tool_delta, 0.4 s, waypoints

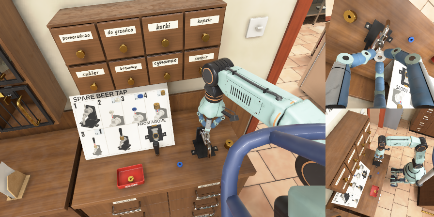R 145 571 477, 0 100 0, -98 0 -19, 19, tips 0 -17 146, 15 9 146, -16 9 146. Base. Camera 746, -4 69 72, 100 6 0

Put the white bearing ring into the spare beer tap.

R501499519500500500485t500503499i496497498m504498499
